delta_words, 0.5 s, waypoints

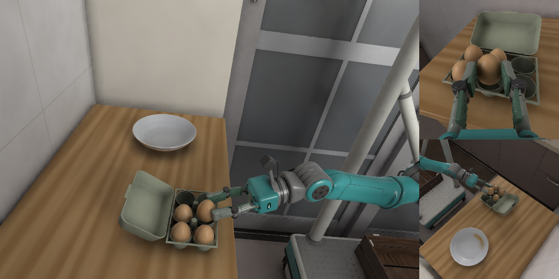R 71 462 435, -95 20 -25, -26 -1 97, 34. Camera 528, 7 55 83, 99 -12 0

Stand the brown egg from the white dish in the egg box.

R right 1 down 15 away 1 tipnear 1 open 15
